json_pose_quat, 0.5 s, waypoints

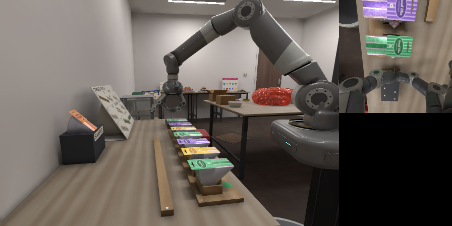R 612 -243 898, 2 0 -100, 95 31 2, 0, tips 0 -13 158, 30 116 164, 0 9 160, -30 116 164. Base. Camera 453 681 1071, 18 -96 -19, -98 -18 -1
{"arm": {"position": [0.612, -0.243, 0.898], "rotation": [0.009, 0.586, 0.810, 0.007], "gripper": 0.000, "thumb": [0.000, -0.013, 0.158], "index": [0.030, 0.116, 0.164], "middle": [0.000, 0.009, 0.160], "ring": [-0.030, 0.116, 0.164]}, "base": [0.000, 0.000, 0.000]}

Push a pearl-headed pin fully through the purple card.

{"arm": {"position": [0.568, -0.140, 0.916], "rotation": [0.005, 0.586, 0.810, 0.006], "thumb": [0.000, -0.011, 0.157], "index": [0.030, 0.114, 0.166], "middle": [0.000, 0.006, 0.159], "ring": [-0.030, 0.114, 0.166]}}
